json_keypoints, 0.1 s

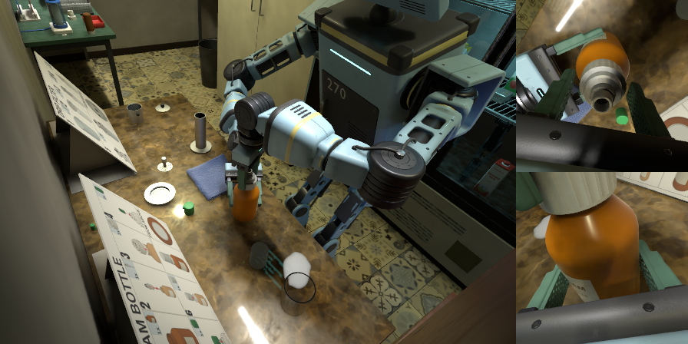R 481 95 873, 33 89 -31, 94 -35 1, 71. L 480 93 969, -1 1 -100, 81 59 0, 60. Base. Camera 777 592 1524, -40 -62 -67, -88 46 11
{"right": {"points": [441.7, -11.9, 909.8, 438.8, 110.9, 872.7, 524.2, 79.4, 873.2]}, "left": {"points": [481.2, 91.9, 1089.1, 512.6, 116.1, 969.0, 447.6, 69.0, 969.3]}, "base": [0.0, 0.0, 0.000]}

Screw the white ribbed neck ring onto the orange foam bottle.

{"right": {"points": [441.4, -11.8, 909.8, 444.5, 108.9, 872.7, 518.1, 81.7, 873.2]}, "left": {"points": [481.2, 91.9, 1089.1, 512.4, 116.4, 969.0, 447.8, 68.7, 969.3]}}
